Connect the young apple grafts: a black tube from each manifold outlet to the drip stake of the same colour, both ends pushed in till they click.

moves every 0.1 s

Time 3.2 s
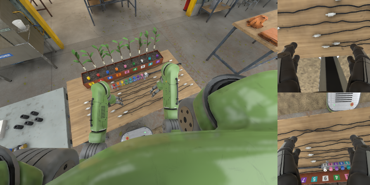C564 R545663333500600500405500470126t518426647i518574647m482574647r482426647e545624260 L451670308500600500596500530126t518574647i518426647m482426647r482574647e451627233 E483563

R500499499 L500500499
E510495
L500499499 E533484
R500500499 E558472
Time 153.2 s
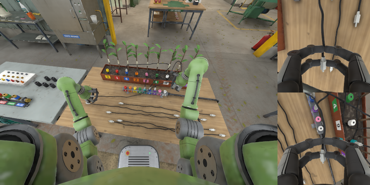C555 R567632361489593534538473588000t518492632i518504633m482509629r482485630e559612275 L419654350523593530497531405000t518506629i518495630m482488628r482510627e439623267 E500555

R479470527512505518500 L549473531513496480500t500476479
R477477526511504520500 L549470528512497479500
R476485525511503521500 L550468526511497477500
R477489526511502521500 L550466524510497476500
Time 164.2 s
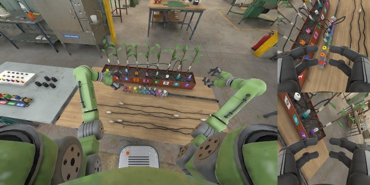C555 R627621366489558581544430556024t519480631i518520631m482520631r482480631e582621270 L471628361571563530508535407025t518520630i518480630m482480630r482520631e444621275 E500555

R532539471480499487500 L479533470498511520500
R529540468479498489500 L482536475495508521500
R526541466478497490500 L486537480493505521500
R523540463477497492500 L490536484491503521500
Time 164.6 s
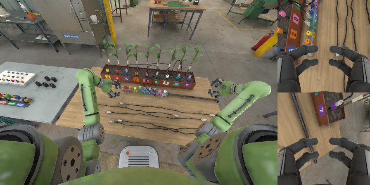C555 R639639352497580560531444577024t519480631i518520631m482520631r482480631e585619270 L463644352552584518489528405025t518520630i518480630m482480630r482520631e446621271 E500555

R520540461477496493500 L493534488490501521500
R518538459476495495500 L496531491490499521500
R516535456475495496500 L498528493491498521500
R514531455476494497500 L500525494492497521500
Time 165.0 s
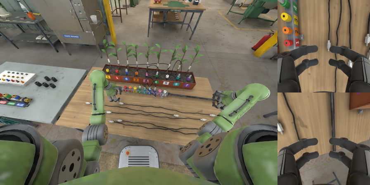C555 R647655333499596529522472593024t519480631i518520631m482520631r482480631e588618271 L461657348524597506484510402025t518520630i518480630m482480630r482520631e450622271 E500555

R512527457477494498500 L500521494493497519500
R509520462479495499500 L500515496495498516500
R507513469483496499500 L500510497497499513500
R504507479489497500500 L499506498498499509500
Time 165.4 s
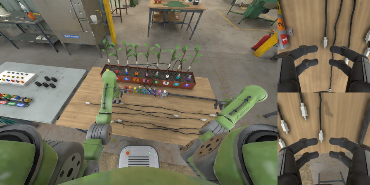C555 R651663318499600503514498599024t519480631i518520631m482520631r482480631e590617272 L461663346502600500486500401025t518520630i518480630m482480630r482520631e453623273 E500555

R501503490495498500500 L499502498
hold
hold
hold
hold
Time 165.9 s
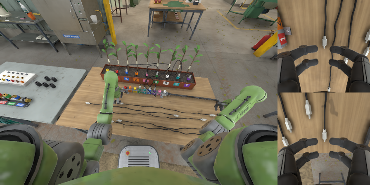C555 R651664317499600500513500599024t519480631i518520631m482520631r482480631e591617272 L461664346500600499487499401025t518520630i518480630m482480630r482520631e454623273 E500555

hold
hold
R498498499
hold
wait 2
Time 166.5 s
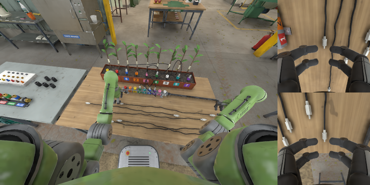C555 R651664317499600500513500599024t519480631i518520631m482520631r482480631e591617272 L461664346501600499487499401025t518520630i518480630m482480630r482520631e454623273 E500555

R491508501500501499500 L509509497
R483518503 L518518496501501501500
R480526504 L519526496
R484528503500501500500 L516528497501501500500
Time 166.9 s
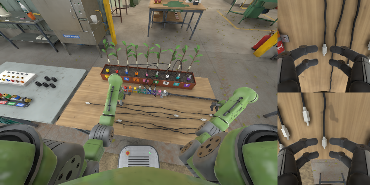C555 R647669318500600500514500599024t519480631i518520631m482520631r482480631e586621271 L465669346500600500486500401025t518520630i518480630m482480630r482520631e456627271 E500555

R491526501 L509527498
R496521500 L503522500500502500500
R499516499 L500517501
R499513499 L499513501
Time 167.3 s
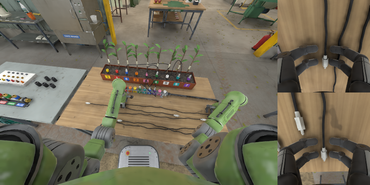C555 R643680319500600500515500599024t519480631i518520631m482520631r482480631e584625270 L469680346499600500484500401025t518520630i518480630m482480630r482520631e456630271 E500555

R499508499 L499509500501501499500
R499506499 L499506499
Re499507499 L499506499500500500500t500498500i500504499m500505499r500495499
Rt500504501i500495501m500495501r500504501 Lt500488494i500520490m500520490r500480490
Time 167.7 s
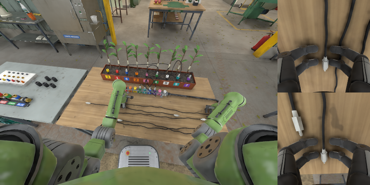C555 R644681320500600500515500599024t519480630i518520630m482520630r482480630e585626271 L470681347500600501483501401024t518520630i518480630m482481630r482520630e457631272 E500555

L499506499t500479487i500531477m500531477r500468477
Rr500504501 Lt500475484i500533472m500533472r500466472
Rt500503500i500495500m500495500r500505500 Lt500480489i500523483r500467475
Ri500495500m500495500 Lt500481490i500523485m500530477r500468478
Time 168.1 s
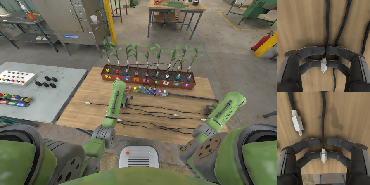C555 R644681320500600500515500599014t519485630i518515630m482515630r482484630e585626271 L469682346500600500483500401000t518510625i518494623m482489625r482513625e457631272 E500555

Rt500503500m500498500r500502500 Lt500481488i500525482m500531476r500467476
Rt500503501i500496501m500501501r500499501 Lt500479485i500527478m500532475r500466474
Rt500503501i500496501 Lt500478484i500528477m500532476r500465473
Rt500503501i500496501 Lt500478483i500528476m500532475
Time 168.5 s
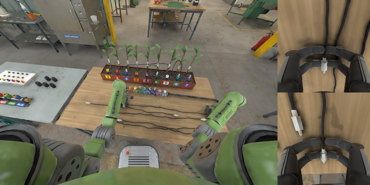C555 R644681320501600500515500599006t519488630i518510630m482514630r482485630e585626271 L469682347500600500483500401000t518510628i518494625m482490626r482513627e457631272 E500555

Rt500503501i500496501 Lt501478483r500465472
Rt500503501i500496501 Lm500532473
Rt500503500i500495500 Lr500464471
Rt500504500 Li500528475
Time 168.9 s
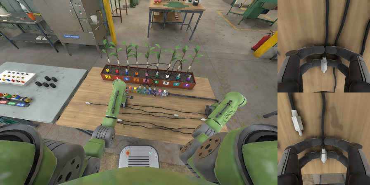C555 R644681320500600501515499599002t519490631i518508631m482515631r482484630e585626271 L469681347500600500483500401000t518509629i518494626m482490627r482513628e457631272 E500555

Rt500499500i500499500m500499500r500501500
Rt500509493i500484489m500484490r500516491
Rt500519485i500472475m500471477r500529478
Rt500525479i500465464m500465467r500535468
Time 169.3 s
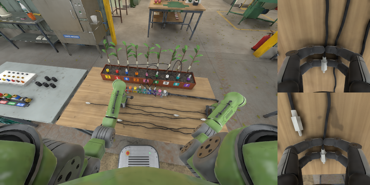C555 R644682320500600500515500599000t519493628i518507628m482511628r482486628e585626271 L469681347500600500483500401000t518509629i518494627m482490627r482513628e457631272 E500555

R498504499t500523481i500466467m500467470r500535470
R498500499i500466468m500468474 L500501500i500529474r500464470
R498492499t499521483i500466469r500534472 L500494500t500478481i500530473m500533472
R498485499 L500487500t500477479i500531471m500534471r500463469
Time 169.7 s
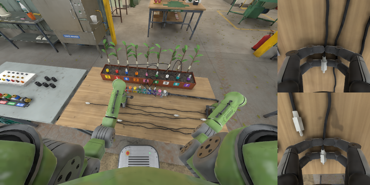C555 R644680319500600500515500599000t518493628i518506628m482510627r482486628e584625270 L469680346500600500483500401000t518508630i518494628m482490628r482512628e456630271 E500555

R499479499 L499482499t500476478i500532470m500536470r500463468
R499482498t501522483 L498484497t500476478r500462468
Ri500468470 Li500533469m500537468r500462467
R499498499 L499497499t500475477i500533468m500538467
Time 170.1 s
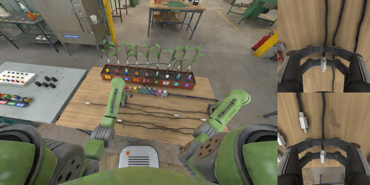C555 R644675319500600500515500599000t519493628i518505629m482510627r482486628e585624271 L469675346500600501483500401000t518508631i518494629m482489630r482511629e457628271 E500555

Ri500467468 Li500534467m500539465r500462466
Lt500475476m500539464
Li500534466r500461465
Rt498522481i500467467 Lt500474475m500539463
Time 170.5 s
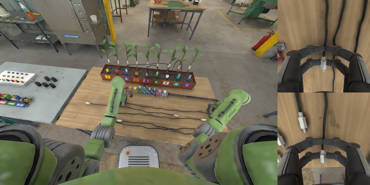C555 R643675319500600500515500599000t520493629i518505629m482510627r482486628e585623270 L469675346500600500483500401000t519507631i518494630m482489630r482511630e456628271 E500555

L498500499r500461464
Li500535465
Rt501521482 L499500499
Rt502521484i500469469
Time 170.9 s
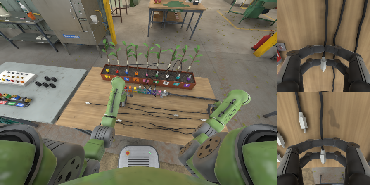C555 R644675319500600500515500599000t518494628i518504628m482510627r482487628e585623270 L469675346500600500483500401000t519508632i518494630m482489631r482511630e456628271 E500555

hold
Rt500521483i500469467
R498495499r500534471 L499497499
R496482497t499521482i500468467 L501485498
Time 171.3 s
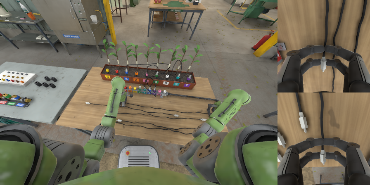C555 R643674319500600500515500599000t519495628i518505629m482509626r482487628e584623270 L469674346500600500483500401000t519508632i518494630m482489631r482511630e456628271 E500555

R493470491r500535471 L504472497
R491470472501500500500i500467467m500468474e490498485 L508461495504498498500
R488477457502500500500t500521481i500467466r500535470e484504474 L510454495508496495500e500491495
R484478465508499500500 L512451501512494492500
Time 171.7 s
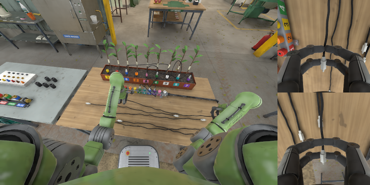C555 R639664307501600503515497599000t518495628i518504629m482509627r482487629e580624264 L473658345504600508487509401000t519508632i518494630m482489631r482511630e457625269 E500555

R481476488514499500500 L512452509514493489500
R480474518518498501500 L514452515514493486500
R481474541519497502500 L517455518512494484500
R480472550519497503500 L523462519509495482500
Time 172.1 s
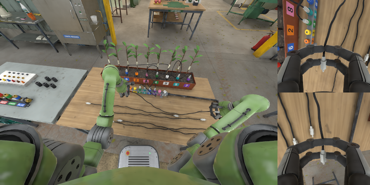C555 R632653318499596528512472595000t518495628i518504629m482509627r482487629e575624259 L481639352522593528501528404000t519508632i518494630m482489631r482511630e456622270 E500555

R479471550519497504500 L526470518506497479500
R477468547519496505500 L528478517503499477500
R475466544519496506500 L527483518501500477500
R472465542518496507500e501498508 L524487520500500477500
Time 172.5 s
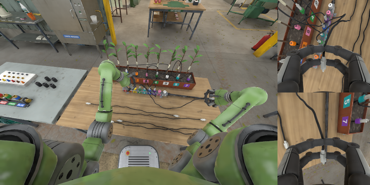C555 R622640338491585551510449586000t518495628i518504629m482509627r482487629e574621262 L493630360549581531512529405000t519508632i518494630m482489631r482511630e455620275 E500555

R470465542517497507500e502500509 L521489523499499476500e497502510
R468466541516497508500 L518489524500497476500e495501511
R465467538516497510500 L514487523501496477500
R462468535515497511500 L510486521502495477500
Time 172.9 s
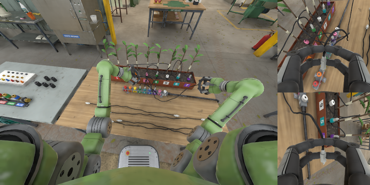C555 R608624355479570568514433573000t518495628i518504629m482509627r482487629e575620265 L501623370571562534524523406000t519508632i518494630m482489631r482511630e454619279 E500555

R460468534513497512500 L507484519502495477500
R457470533512498513500 L503483516502494477500
R454472532511498514500 L499483514503493478500
R452475531510498515500 L496483510503492478500r500461464
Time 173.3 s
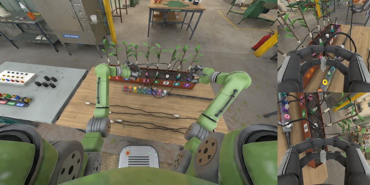C555 R590612370465553577525426563000t518495628i518504629m482509627r482487629e572619269 L503615377584536542539516409000t519508632i518494630m482489631r482511630e452621280 E500555

R451478529508499515500 L494485505503492478500
R449481528506500517500 L491493502503492478500
R446484527505500518500t500522481 L489506500503492479500
R444488526504501518500m500467473 L488527500502493483500
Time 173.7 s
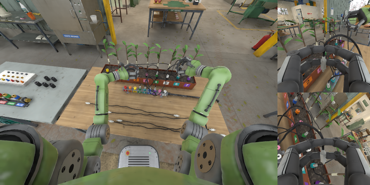C555 R568604382454537581543430557000t518495628i518504629m482509627r482487629e567620273 L499613379585509552552505415000t519508632i518494630m482489631r482511630e450628273 E500555

R443490524503502519500 L489545501501494487500
R443493524502503520500t501522481 L493554501500496492500
R443498524502505521500i500467466 L496554501501498496500
R446504522501507521500 L498549501501498499500
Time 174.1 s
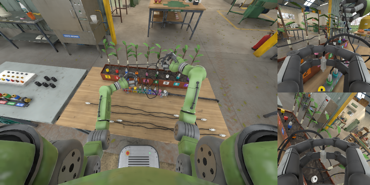C555 R544601393450522584564444552000t518495628i518504629m482510627r482487629e560623274 L497635380583500556556500417000t519508632i518494630m482489631r482511630e450634268 E500555

R452510520501509519500 L498543500
R462514515501510515500 L499534500499499500500
R473515510501509511500 L499526500499499500500
R486510505501505506500 L499514500
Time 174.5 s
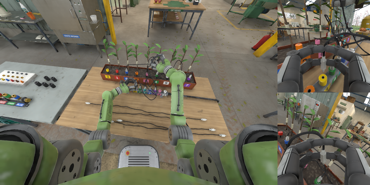C555 R530606399458512590579457543000t518495628i518504629m482510627r482487629e553626271 L496649380582500558558499418000t519508632i518494630m482489631r482511630e451637268 E500555

L500504499
hold
hold
hold
hold
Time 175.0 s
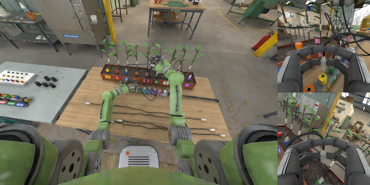C555 R530607399458511590580458543000t518495628i518504629m482510627r482487629e553627271 L496649381582500558558500418000t519508632i518494630m482489631r482511630e450637268 E500555

hold
R501499499 L501498499
hold
hold
hold
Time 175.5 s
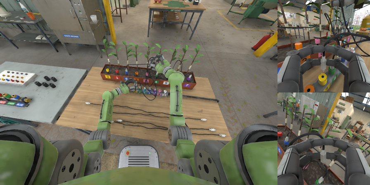C555 R530607399458511590580458543000t518495628i518504629m482510627r482487629e553627271 L496649381582500558558500418000t519508632i518494630m482489631r482511630e451637268 E500555

hold
hold
hold
hold
hold
